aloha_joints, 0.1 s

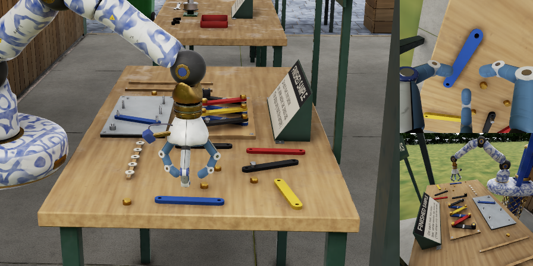R joints 15 45 13 80 -11 57 -103, 604 -69 908, -1 0 -100, -22 97 0, 46, tips 0 -32 133, 27 15 132, -27 16 132. Torso joints 537. Base. Camera 1043 -1329 1491, -29 90 -34, 95 31 0
[0.264, 0.789, 0.221, 1.391, -0.188, 0.991, -1.798, 0.33, 0.000, -0.032, 0.133, 0.027, 0.015, 0.132, -0.027, 0.016, 0.132, 0.537, 0.000, 0.000, 0.000]

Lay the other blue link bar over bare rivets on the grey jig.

[0.271, 0.806, 0.219, 1.382, -0.190, 0.976, -1.806, 0.33, 0.000, -0.032, 0.133, 0.027, 0.015, 0.133, -0.026, 0.016, 0.132, 0.537, 0.000, 0.000, 0.000]
